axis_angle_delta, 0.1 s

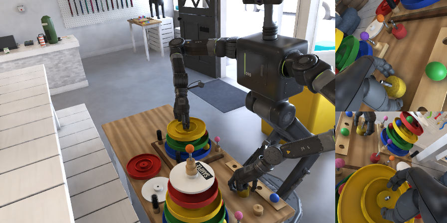R 399 -112 163, 0 0 -100, 49 87 0, 44, tips 14 17 124, 24 75 125, 7 77 125, -10 42 58, -22 41 53. L 352 273 28, 0 0 -100, -81 58 0, 56, tips 14 -11 124, 24 -82 125, 7 -83 125, -10 -40 66, -22 -39 60. Base. Camera 890 880 845, -33 -81 -48, -90 42 -10

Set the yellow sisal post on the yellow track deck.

right position: 0.0 0.0 1.2; rotation: 0.05 0.02 -1.00 0.5; gripper: 4.5; thumb: 0.0 0.0 0.0; index: 0.0 0.1 0.0; middle: 0.0 0.1 0.0; ring: 0.0 -0.1 0.6; little: 0.1 -0.1 0.5
left position: 0.0 0.1 -0.5; rotation: 0.45 -0.87 0.18 0.1; gripper: 5.6; thumb: 0.0 0.0 0.0; index: 0.0 0.0 0.0; middle: 0.0 0.0 0.0; ring: 0.0 0.0 0.0; little: 0.0 0.0 0.0
base: 0.0 0.0 0.0
